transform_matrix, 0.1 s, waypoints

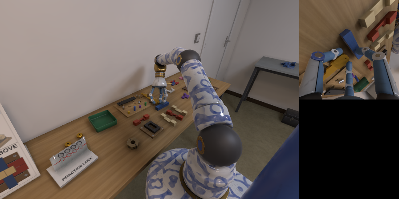R 513 -220 27, -38 30 -87, -43 78 46, 41, tips 0 -28 146, 24 14 147, -25 15 147. Base. Camera -22 335 529, 63 -56 -54, -64 -77 5
matrix: -0.818 -0.432 -0.381 0.513 -0.551 0.778 0.302 -0.220 0.166 0.457 -0.874 0.027; gripper: 0.041; thumb: 0.000 -0.028 0.146; index: 0.024 0.014 0.147; middle: -0.025 0.015 0.147
base: 0.000 0.000 0.000

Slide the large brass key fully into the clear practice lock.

matrix: -0.866 -0.344 -0.363 0.518 -0.456 0.840 0.293 -0.213 0.204 0.419 -0.885 0.027; gripper: 0.016; thumb: 0.000 -0.019 0.143; index: 0.012 0.007 0.141; middle: -0.012 0.007 0.141
